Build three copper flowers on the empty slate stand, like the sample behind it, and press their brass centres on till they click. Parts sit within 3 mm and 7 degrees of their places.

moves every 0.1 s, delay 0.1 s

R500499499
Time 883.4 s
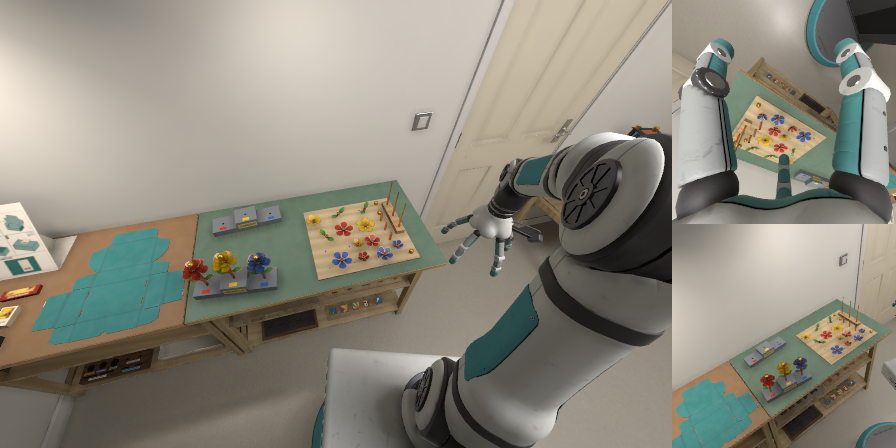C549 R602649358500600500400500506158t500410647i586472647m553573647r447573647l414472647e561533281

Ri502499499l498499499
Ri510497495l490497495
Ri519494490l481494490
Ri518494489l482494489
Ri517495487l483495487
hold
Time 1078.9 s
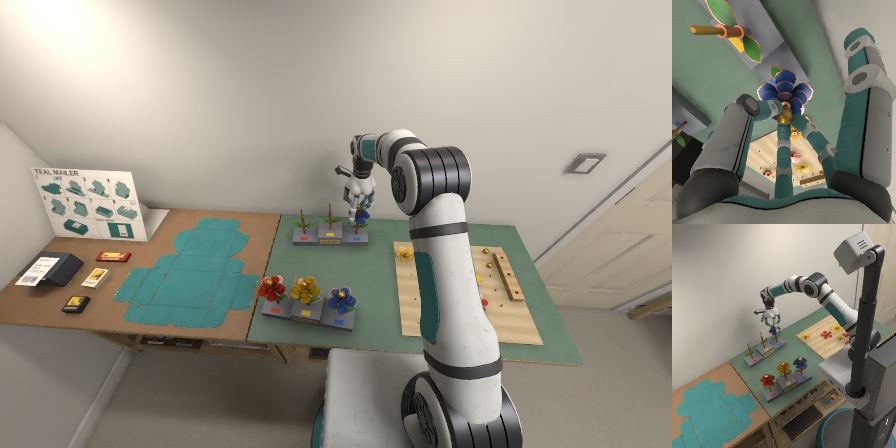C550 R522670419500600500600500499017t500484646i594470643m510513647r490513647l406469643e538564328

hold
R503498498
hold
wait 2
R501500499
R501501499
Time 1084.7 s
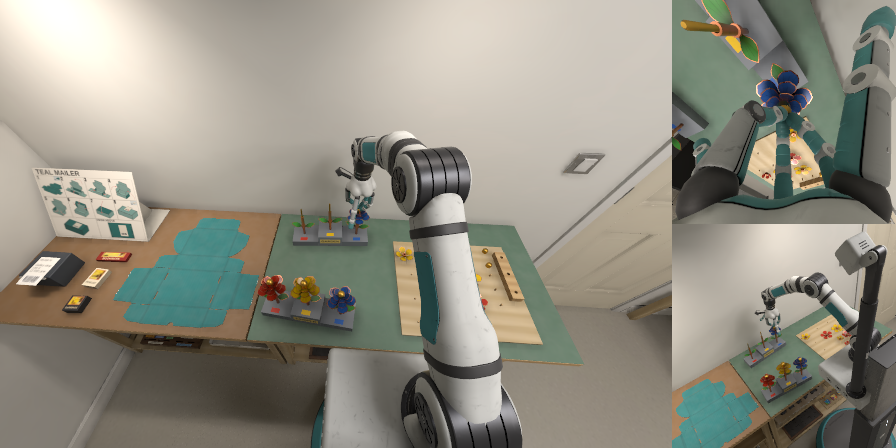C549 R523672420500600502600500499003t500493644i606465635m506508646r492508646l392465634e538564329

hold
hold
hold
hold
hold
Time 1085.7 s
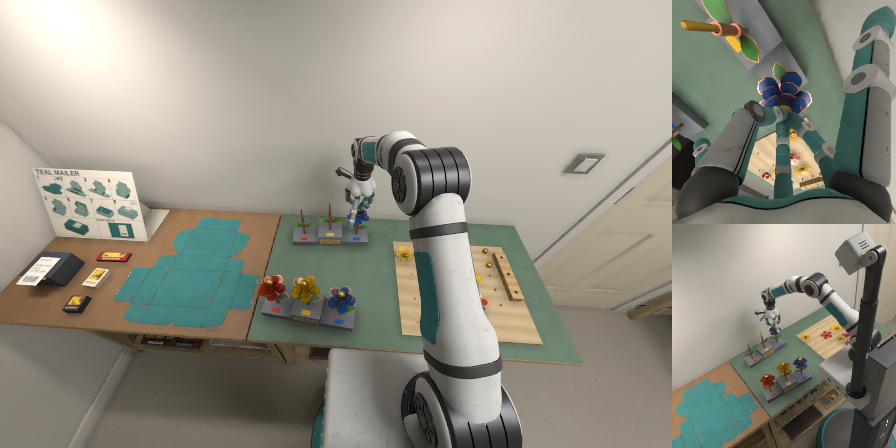C549 R523672420500600502600500499003t500493644i606465635m506508646r492508646l392465634e538564329

hold
hold
hold
hold
hold
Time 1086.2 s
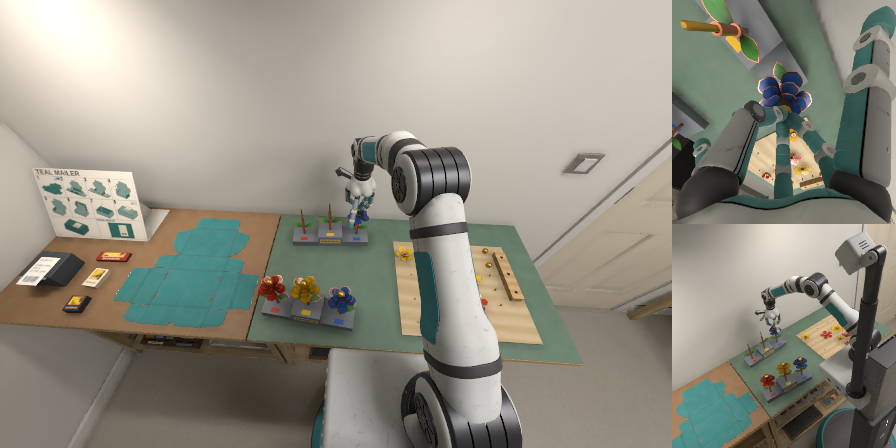C549 R523672420500600502600500499003t500493644i606465635m506508646r492508646l392465634e538564329

hold
hold
hold
hold
hold
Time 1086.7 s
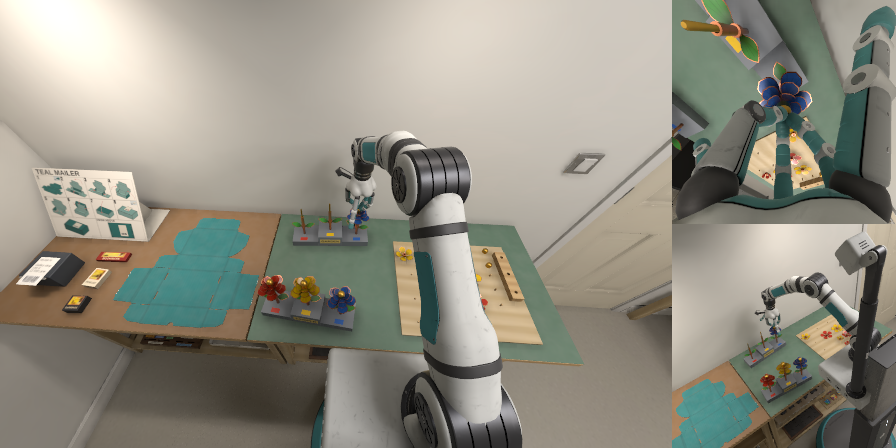C549 R523672420500600502600500499003t500493644i606465635m506508646r492508646l392465634e538564329

hold
hold
hold
hold
hold
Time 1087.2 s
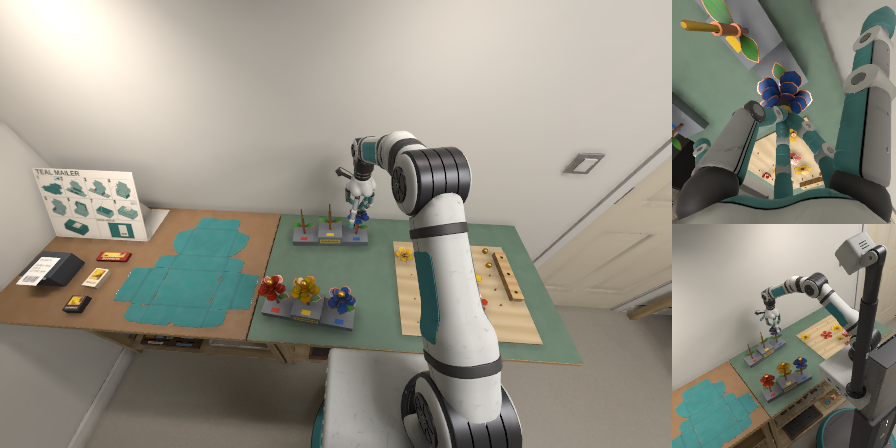C549 R523672420500600502600500499003t500493644i606465635m506508646r492508646l392465634e538564329

hold
hold
hold
hold
hold
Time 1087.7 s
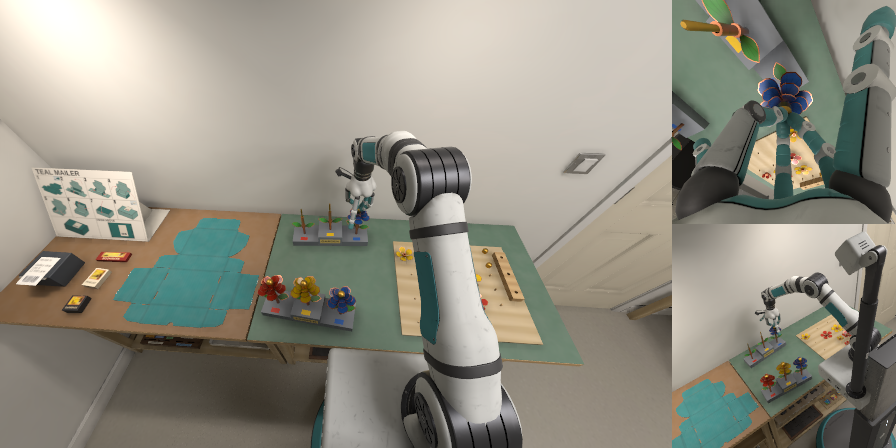C549 R523672420500600501600500499004t500494643i606465635m507509647r492509647l392465634e538564329

hold
R502513497i503500498
R501506498t500496502i503499497m499499499r501500499
R501497499t500481504i504499497m508512501r492512501l498499498
R501489500t500469504i505499496m517524501r483525501l496498496
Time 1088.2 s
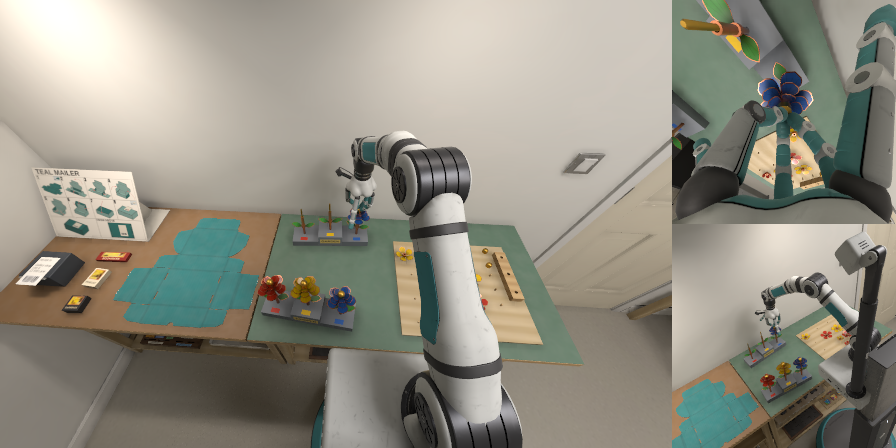C549 R523671419500600500600500499010t500488645i609465633m508510646r491511646l391465633e538564328

R502480498t500470501i504499496m519527500r484524500
R509473492t500478499r487518499
R517471488i502499498l496499496
R527481484t500495500
R534497479500501500500r499502500
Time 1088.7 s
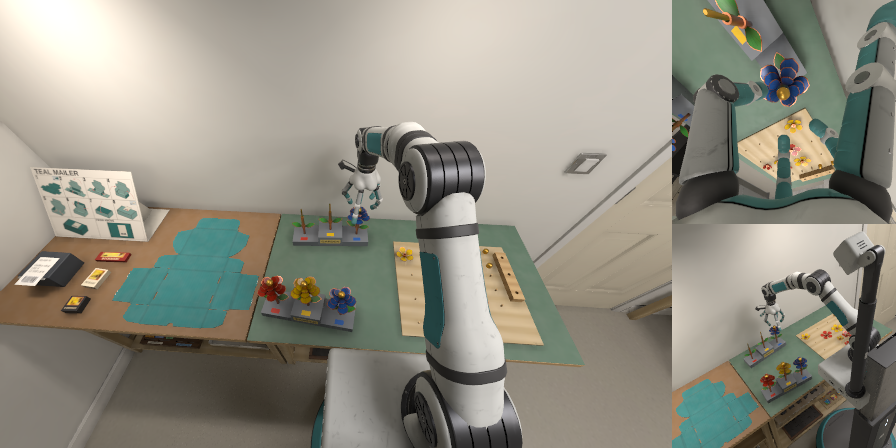C549 R528660416500600500600500499074t500455646i610464631m526536646r474536646l390464631e542556322

R539512476i501500498
R540521475500501500500
R541526475i501500499
R541527475500501500500i502499498
R542526474
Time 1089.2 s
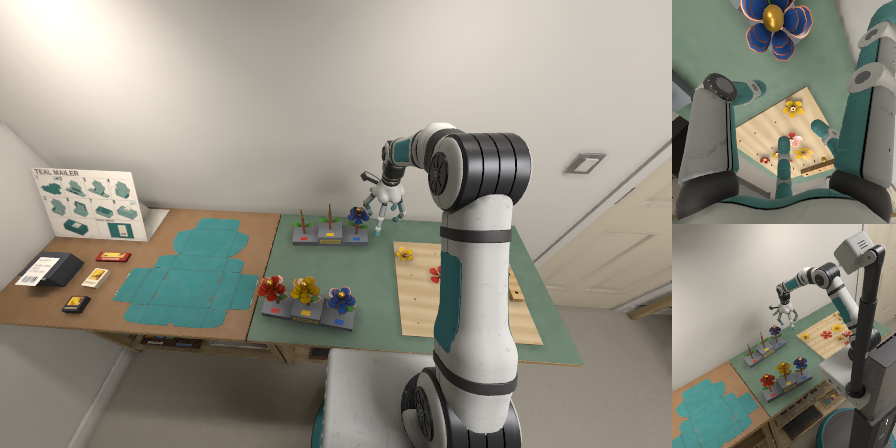C549 R548670404500600500600500498075t500454647i610464632m527537646r473537646l389464631e550551317

R542525474500501499500i503499497
R542526474
R541526474500501500500
R541526474
R541526475500501500500
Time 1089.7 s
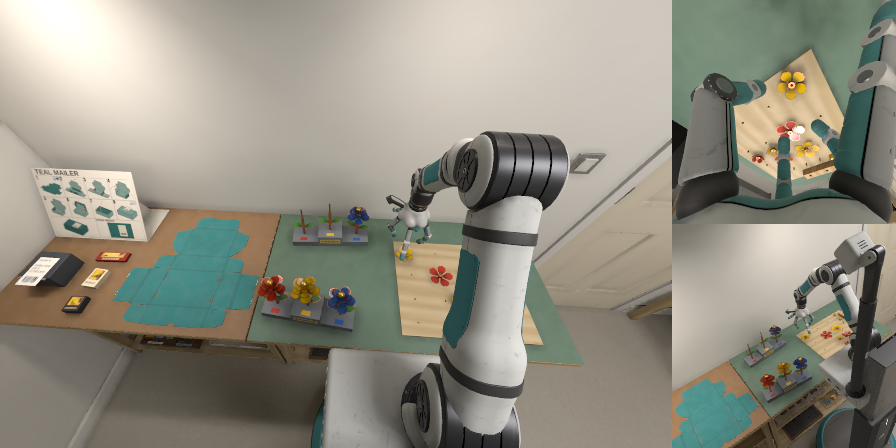C549 R571684390500600501600500496075t500454647i611464631m527537646r473537646l389464631e560552317

R541526475
R541526475500501499500
R541526474500501499500
R540526475
R535525478500501500500
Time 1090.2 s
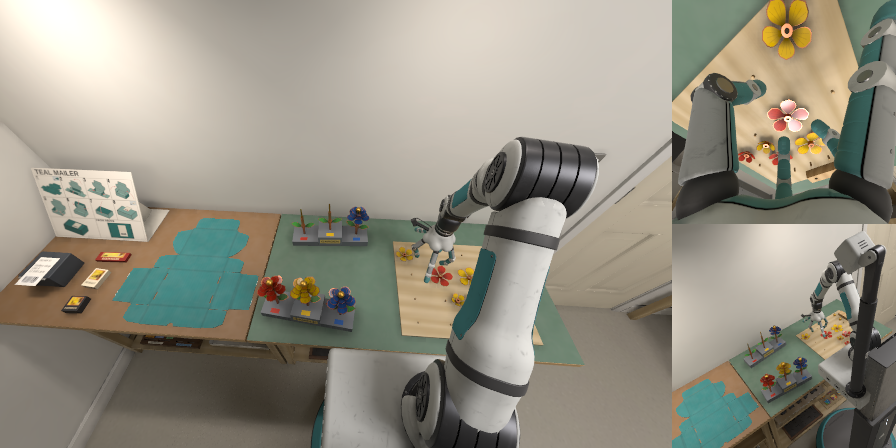C549 R593699377500600500600500494075t500454647i611464631m527537646r473537646l389464631e573556318

R528524482
R516520489
R507514495
R501506499
hold
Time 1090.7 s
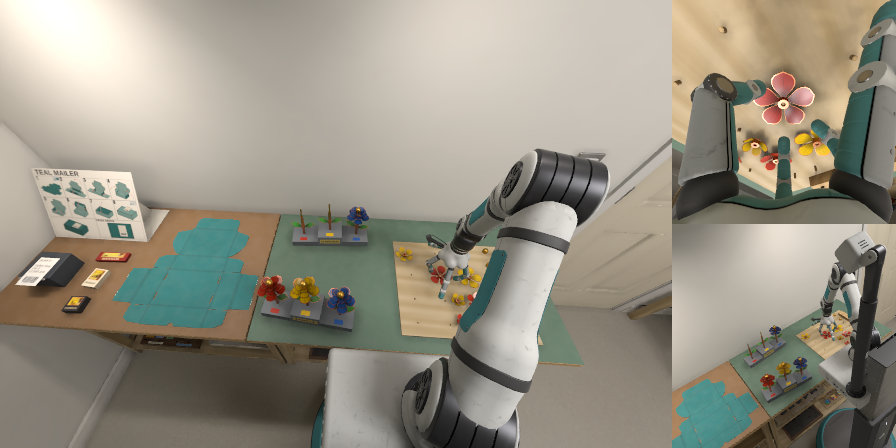C549 R603709371500600500600500493075t500454647i611464631m527537646r473537646l389464631e579561320

hold
R500499499
hold
hold
R499500499
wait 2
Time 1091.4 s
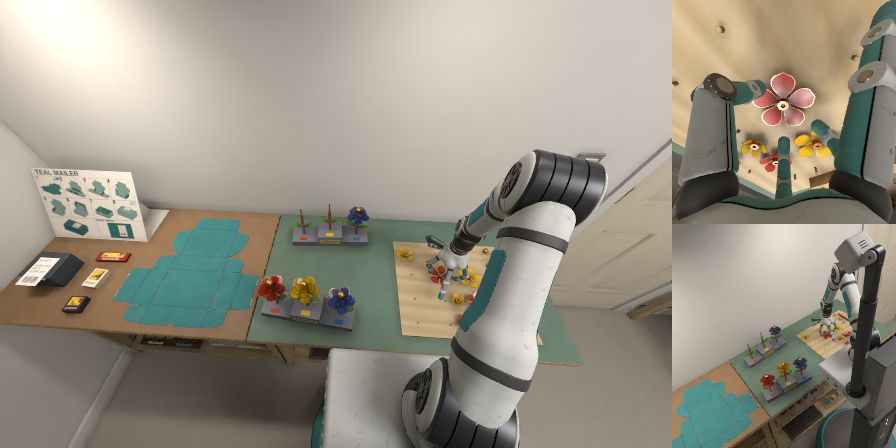C549 R602710371500600500600500493075t500454647i611464631m527537646r473537646l389464631e579562320

hold
R499503499
R499507499
R499511500
R500513500
R500510499
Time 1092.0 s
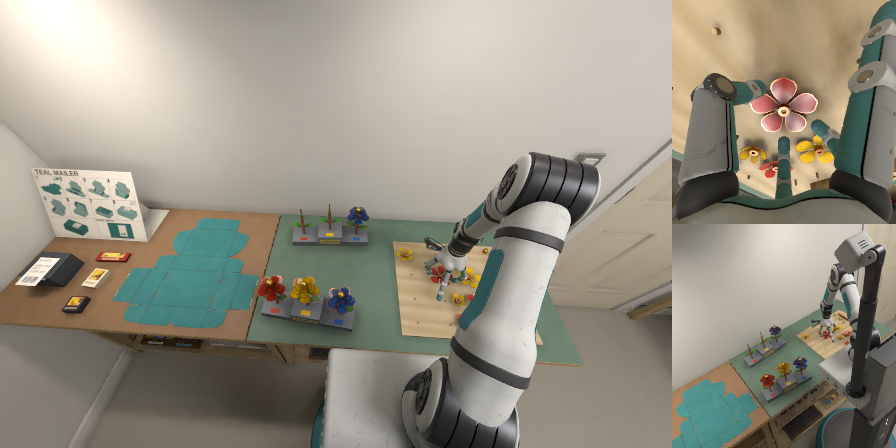C549 R602714371500600500600500493075t500454647i611464631m527537646r473537646l389464631e580565323

R500506499
hold
hold
hold
Rt500504500i502499498m498497500r502498500l498499498
Rt500507500m496495500r504495500
